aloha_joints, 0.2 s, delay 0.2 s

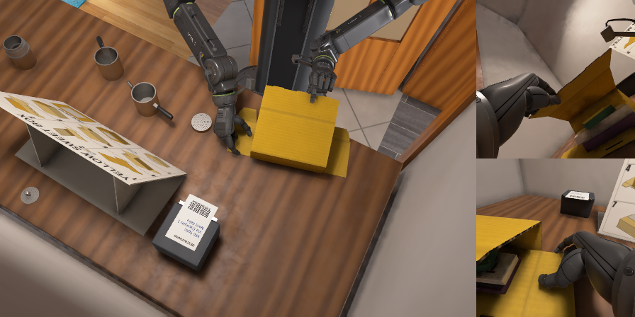R joints 15 24 -55 91 1 -35 85, 459 -3 791, 7 59 -80, 99 -13 -1, 34, tips 18 9 104, 14 73 105, 5 37 61, -8 34 55, -18 33 49. L joints -28 22 -40 98 -127 -66 129, 326 139 881, 93 10 -35, -35 -3 -94, 0, tips 15 -48 102, 13 -59 105, 5 -40 53, -9 -36 47, -18 -35 43. Torso joints 816. Base. Camera 934 124 1758, -40 -11 -91, -33 94 3
[-0.483, 0.388, -0.691, 1.718, -2.214, -1.149, 2.260, 0.00, 0.015, -0.048, 0.102, 0.013, -0.059, 0.105, 0.005, -0.040, 0.053, -0.009, -0.036, 0.047, -0.018, -0.035, 0.043, 0.254, 0.420, -0.964, 1.588, 0.014, -0.610, 1.481, 0.42, 0.018, 0.009, 0.104, 0.014, 0.073, 0.105, 0.005, 0.037, 0.061, -0.008, 0.034, 0.055, -0.018, 0.033, 0.049, 0.816, 0.000, 0.000, 0.000]

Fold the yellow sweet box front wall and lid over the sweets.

[-0.477, 0.390, -0.685, 1.728, -2.203, -1.134, 2.254, 0.00, 0.015, -0.063, 0.095, 0.015, -0.044, 0.101, 0.006, -0.038, 0.053, -0.009, -0.036, 0.047, -0.018, -0.034, 0.044, 0.258, 0.431, -0.967, 1.598, 0.028, -0.625, 1.475, 0.44, 0.013, 0.006, 0.105, 0.013, 0.072, 0.105, 0.005, 0.037, 0.061, -0.008, 0.034, 0.054, -0.018, 0.033, 0.049, 0.816, 0.000, 0.000, 0.000]
